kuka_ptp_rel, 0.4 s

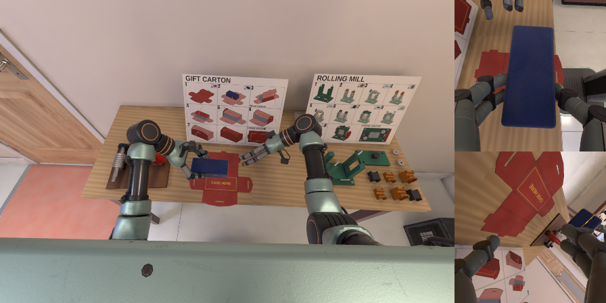R joints 16 2 80 52 -100 -129, 483 -75 899, -10 75 -65, -69 42 59, 80, tips 0 -49 145, 12 48 147, -12 48 147. L joints 4 0 107 41 -108 11, 422 95 926, -3 -62 -79, -100 5 0, 52, tips 0 35 145, 12 -35 146, -12 -35 146. Torso joints 797. Base. Camera 121 1 1543, 51 1 -86, 2 -100 0

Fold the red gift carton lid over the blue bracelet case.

R: PTP_REL {A1 11.32, A2 -5.43, A3 -24.43, A4 -5.78, A5 9.97, A6 -8.35}
R: GRIP(79.7)
L: PTP_REL {A1 -2.27, A2 -4.57, A3 -10.74, A4 -6.19, A5 9.97, A6 -8.26}
L: GRIP(37.3)
